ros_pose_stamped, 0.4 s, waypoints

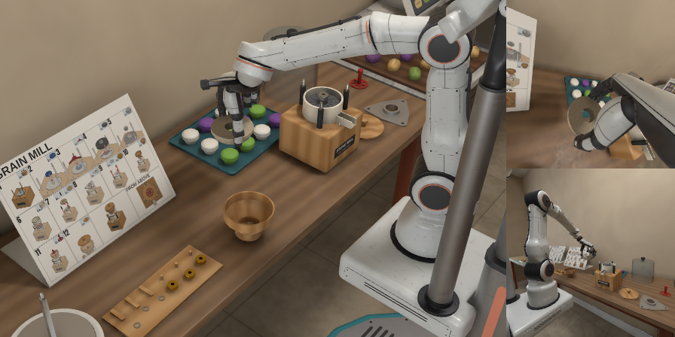R 585 109 204, -1 2 -100, 82 -57 -1, 101, tips 22 5 177, 34 127 178, 9 127 178, -14 60 80, -31 60 72. Base. Camera -419 1211 1275, 50 -59 -63, -76 -65 1
pose: {position: {x: 0.5850, y: 0.1087, z: 0.2036}, orientation: {x: -0.887, y: -0.462, z: -0.002, w: 0.009}}
gripper: {position: 0.1010}
thumb: {thumb_x: 0.0218, thumb_y: 0.0052, thumb_z: 0.1770}
index: {index_x: 0.0338, index_y: 0.1275, index_z: 0.1784}
middle: {middle_x: 0.0091, middle_y: 0.1274, middle_z: 0.1780}
ring: {ring_x: -0.0145, ring_y: 0.0605, ring_z: 0.0796}
little: {little_x: -0.0313, little_y: 0.0600, little_z: 0.0724}
base: {forward: 0.0000, left: 0.0000, turn_left: 0.000}

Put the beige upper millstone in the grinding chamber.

pose: {position: {x: 0.5779, y: 0.0120, z: 0.2310}, orientation: {x: -0.886, y: -0.464, z: -0.003, w: 0.004}}
gripper: {position: 0.0861}
thumb: {thumb_x: 0.0218, thumb_y: 0.0432, thumb_z: 0.1740}
index: {index_x: 0.0319, index_y: 0.1075, index_z: 0.1785}
middle: {middle_x: 0.0088, middle_y: 0.1091, middle_z: 0.1759}
ring: {ring_x: -0.0148, ring_y: 0.0609, ring_z: 0.0791}
little: {little_x: -0.0307, little_y: 0.0599, little_z: 0.0724}
base: {forward: 0.0002, left: 0.0000, turn_left: 0.000}
